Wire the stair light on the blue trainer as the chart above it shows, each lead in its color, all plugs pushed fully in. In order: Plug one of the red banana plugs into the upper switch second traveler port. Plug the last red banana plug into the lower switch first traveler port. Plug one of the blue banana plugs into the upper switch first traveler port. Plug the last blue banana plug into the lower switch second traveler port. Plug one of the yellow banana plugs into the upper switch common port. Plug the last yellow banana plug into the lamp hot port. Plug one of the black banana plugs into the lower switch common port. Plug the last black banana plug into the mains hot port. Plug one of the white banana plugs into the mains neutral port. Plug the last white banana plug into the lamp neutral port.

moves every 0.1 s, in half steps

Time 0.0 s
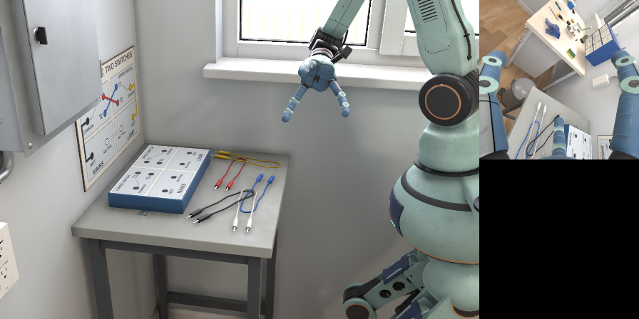C525 R544588528475534409405473516142t500418647i571541647m429541647e592497545

hold
B505500500
B518500500
B534500500
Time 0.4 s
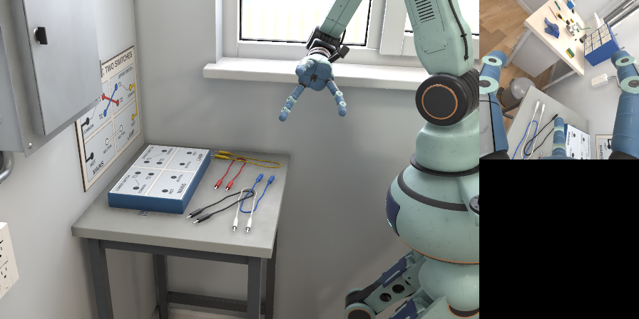C525 R540588528475534410405473516142t500418647i571541647m429541647e589497545

B545500500
B548500500
B542500499
B528500499
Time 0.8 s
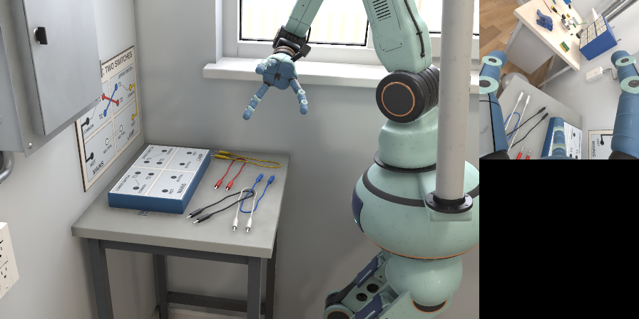C525 R519589532475535409405474516142t500418647i571541647m429541647e570497549

B511500500
hold
hold
hold
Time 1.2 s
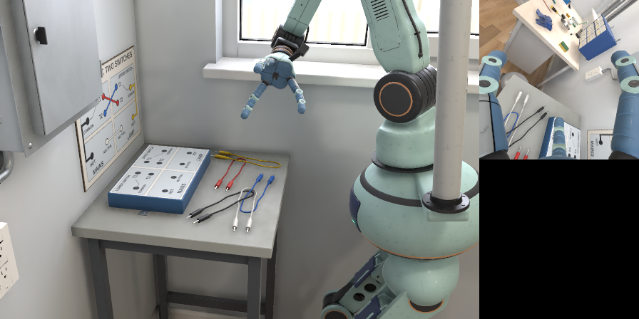C525 R519588532475534410405473516142t500418647i571541647m429541647e567497549

hold
hold
hold
hold
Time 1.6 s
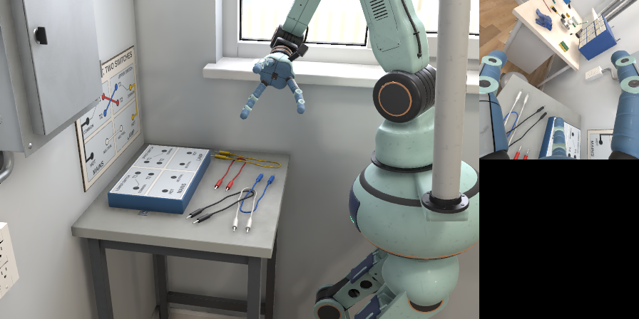C525 R519588532475534410405473516142t500418647i571541647m429541647e567497549

hold
hold
hold
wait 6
R495504504501504491500t500512500i490494500m510494500
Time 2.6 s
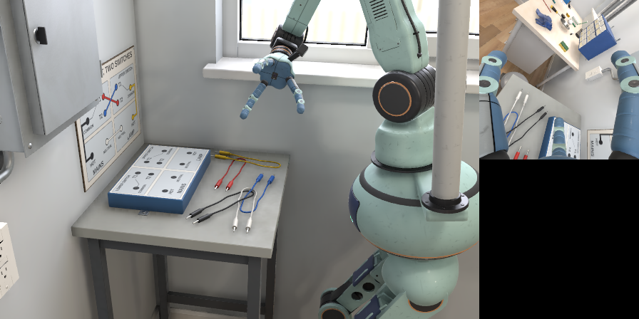C525 R519588532475534410405473516142t500418647i571541647m429541647e567497549

R490510508504508483500
R485514512505514473500t500511500i491495500m509495500
R480518516506520464500t500507499i491495499m509495499
R477522521506526457500t500506500i491495500m509495500
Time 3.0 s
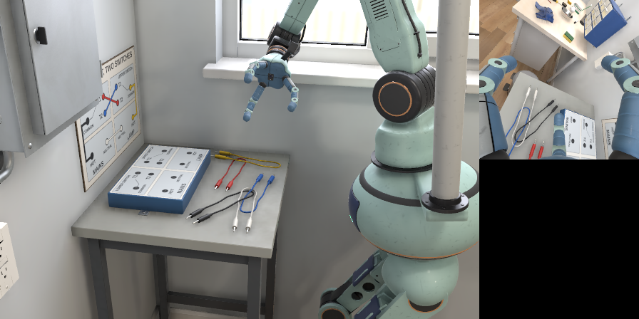C525 R515592535474543413404492525121t500432647i559534647m441534647e567497549

R472524525507530452500t500505500i491495500m509495500
R472522525507532452500t500506500i490494500m510494500
R475520524506536449500t500507500i490494500m510494500
R477518525507538452500t500508500i490494500m510494500
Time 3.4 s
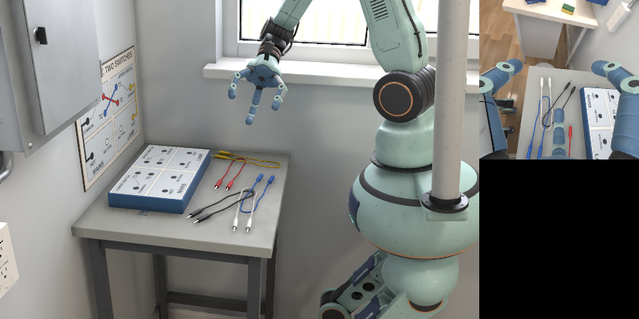C525 R510597541472557422416525548097t500439647i547527647m453527647e567497548

R477516525506540454500t500508500i490494499m510494499
R477516525505542456500t500508500i490494495m510494495
R478514524503542457500t500508500i490494491m510494491
R479512522504542460500t500508500i489494487m511494487
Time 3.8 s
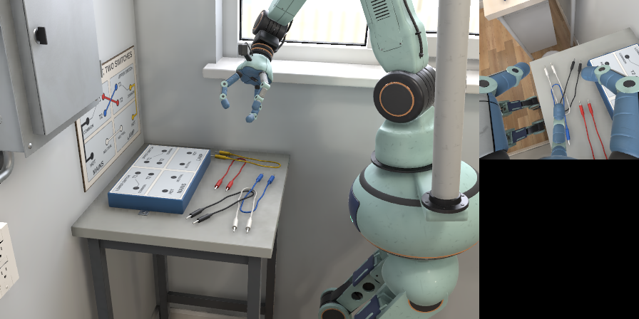C525 R504601547472569433448547571071t500449647i535520643m465520643e567497546

R479510522503544462500t500511495i490495490m510494490
R480508520502546463500t500512491i490495494m510495494
R482508521502548463500t500512489i491495498m509495498
R483508520503548466500t500513490i495497499m505497499
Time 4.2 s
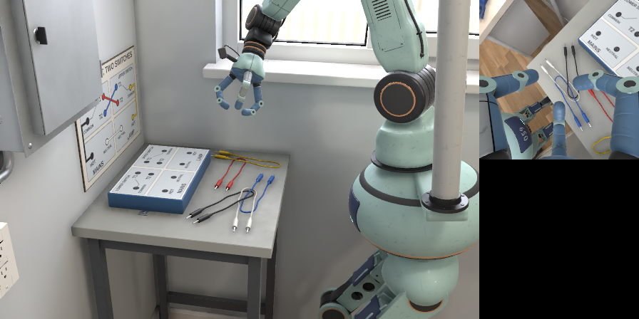C525 R500603552472578444490556582044t500463639i523514633m477513633e567496545

R483506520504548467500t500510494i496497500m504497500
R484504518503548469500t500507497
R483502515501548472500t500505499i498499500m502499500
R483502515503550473500t500505500
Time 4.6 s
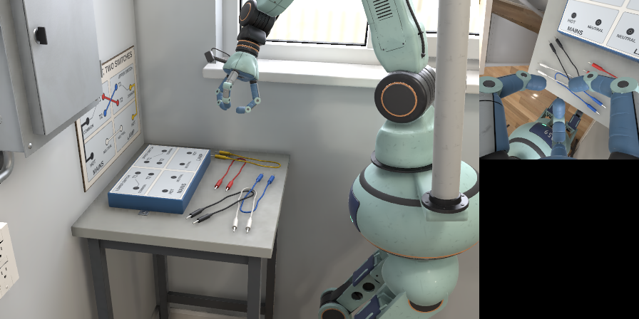C525 R496605556473585455533552579031t500474633i519511633m481511633e567496544

R486500515502548475500t500505500
R487500513502548478500t500503499i498499499m502499499
R488500511502548478500t500504498i495497497m505497497
R487500509503548481500t500501500i500499500m500500501
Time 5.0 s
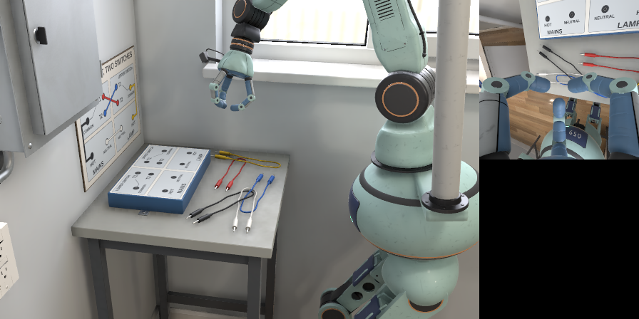C525 R493605559475591466568541561025t500479632i517510632m483510632e567496542

R486498510502550482500i501501501m499501501
R487498509501550484500t500499501
R490498508502548485500
R491496506504548486500i501500500
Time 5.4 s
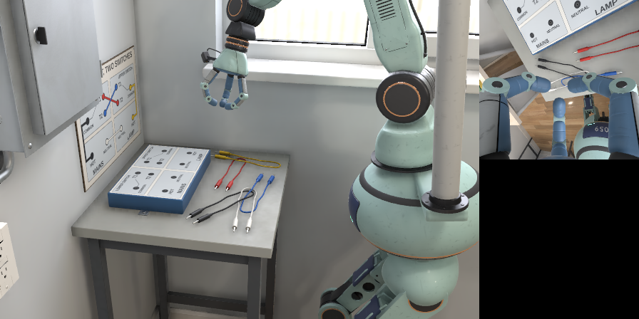C525 R491605562476594477590531531026t500479633i518511633m482511633e567496541

R490496505503548488500
R490496505502548489500
R491496504504546490500
R493496503503540492500
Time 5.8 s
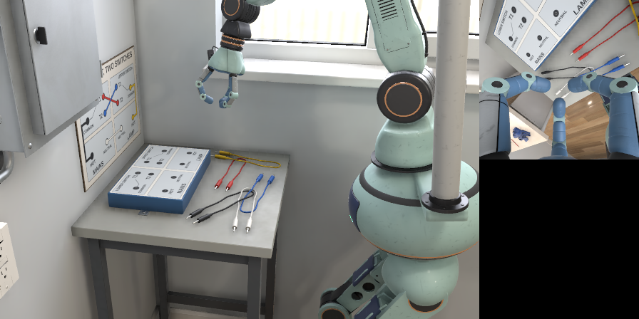C525 R489604563478597488597522498026t500479633i519510632m482511633e567495539

R494496501503534495500
R496498502502526497500
R497498501501518498500
R497498501501512498500
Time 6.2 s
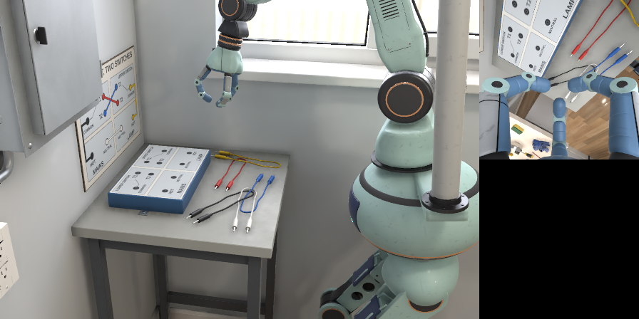C525 R488603564478597494596520478026t500479633i519510632m482511633e568495538

R500500500501508498500
R500500500
R500500500
hold
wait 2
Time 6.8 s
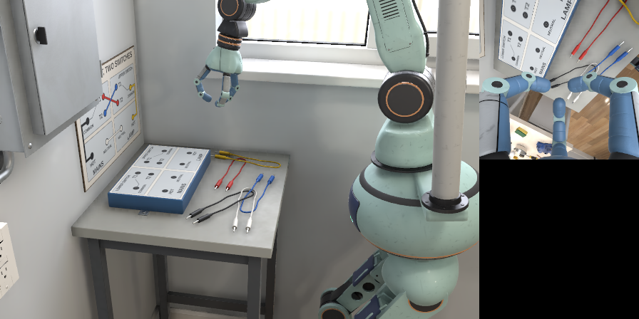C525 R488603564479598495595519475026t500479633i519510632m482511633e568495538

R500508500e500508500
R503520499e500520500
R503532499e503536499
R503540499500500500500e503546499
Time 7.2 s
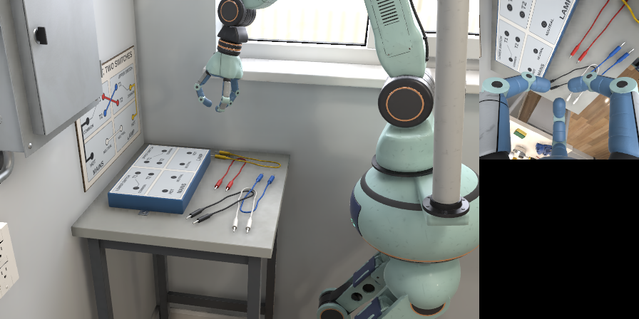C525 R488608564479598495595519475026t500479633i519510632m482511633e568499538

R500548500e500548500
R497548501e497546501
R497542501e500542500
R500538500e501540498
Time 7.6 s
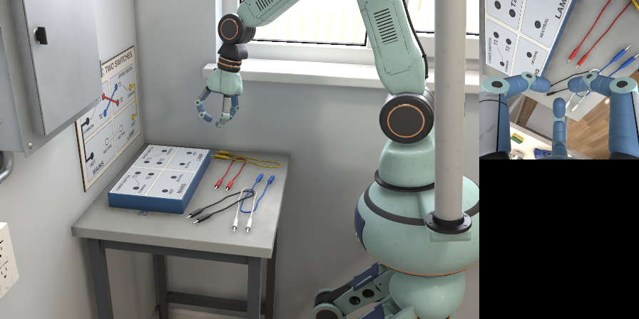C525 R488617564479598495595519475026t500479633i519510632m482511633e567509538

R500540500e500540500
R500540500e500540500
R498540499e500540500
R498542499e498540499
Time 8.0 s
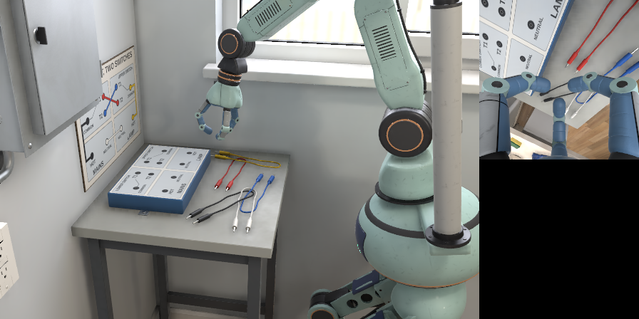C525 R488627564479598495595519475026t500479633i519510632m482511633e567518538

R500540500e498538499
R499538502e498538499
R499536502e500538500
R500540500e498540499
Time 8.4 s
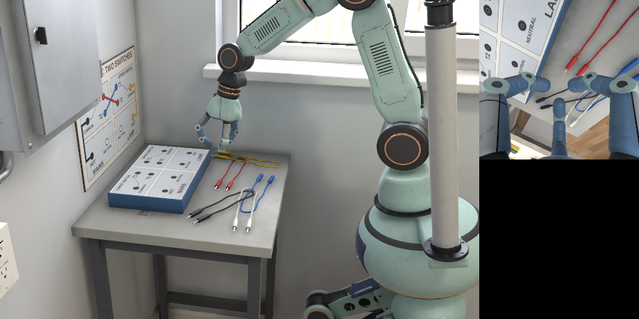C525 R487636564479598495595519475026t500479633i519510632m482511633e567527538

R500542500e498540499
R500540500e499540497
R500532500e505538496
R500522500e508534495
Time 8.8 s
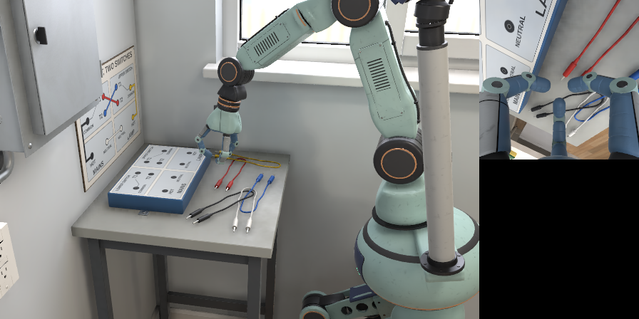C525 R487644564479598495595519475026t500479633i519510632m482511633e567536537

hold
hold
R500502500
hold
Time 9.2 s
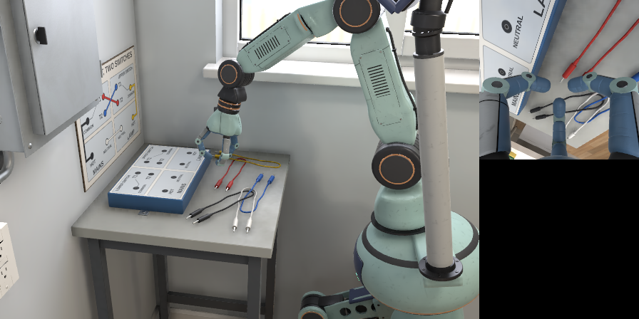C525 R488645564479598495595519475026t500479633i519510632m482511633e568538537

hold
R503514499
R507526500
R507536500
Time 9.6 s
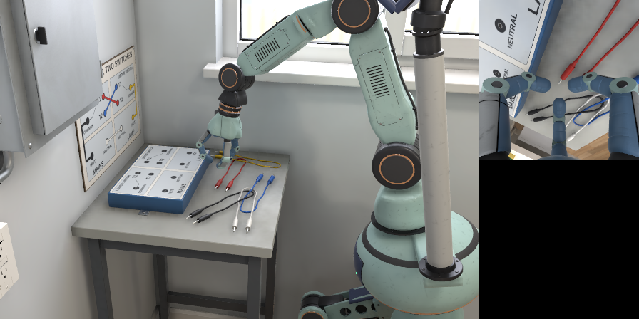C525 R488648564479598495595519475026t500479633i519510632m482511633e567538537

R507540500502502501500
R510544499
R510544499
R507540500
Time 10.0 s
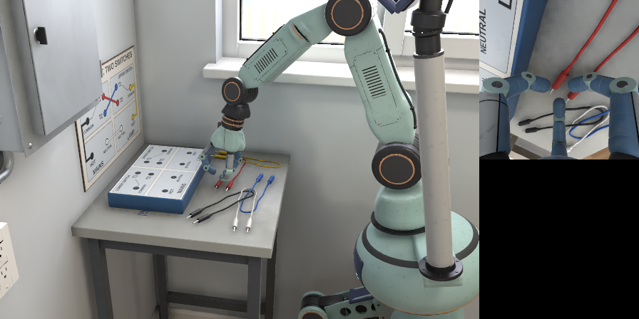C525 R490657564479598496595519474026t500479633i519510632m482511633e563540539

R504536500
R503526499
R500516500t500505500i496498500m504497500
R500512500
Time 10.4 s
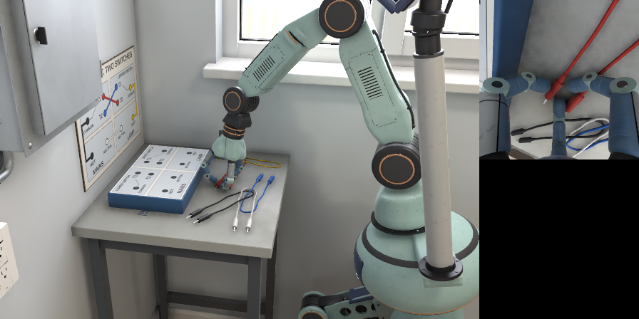C525 R491663564479598496595519474026t500479633i518510632m482511633e560541540

Rt500505500m504497500
R498510499500500500500t500499500i497498501m505498500
Ri497499501m505498500
R498508496m500500499
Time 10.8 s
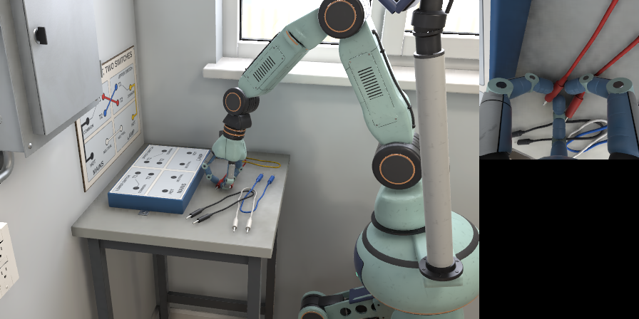C525 R491663564479598497595519474017t500483633i515508631m487508633e560541540

Ri497499501
Rm498501500
Ri497499501
Rt500502499i499500500m502499499
